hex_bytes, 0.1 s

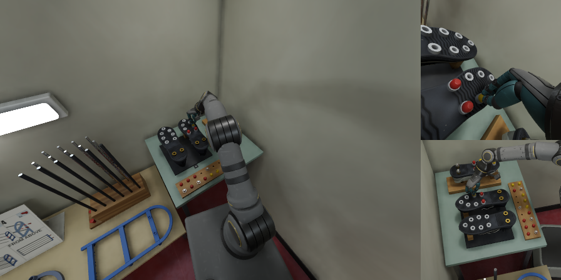R -102 545 624, -1 100 2, -80 -2 60, 0, tips 12 32 104, 20 42 106, 5 47 105. Base. Camera 1491, 0 75 67, 100 0 0

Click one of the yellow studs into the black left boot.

7FB7FF78F800800800FFF7F67ED80B7FC8138097F680F810800800800
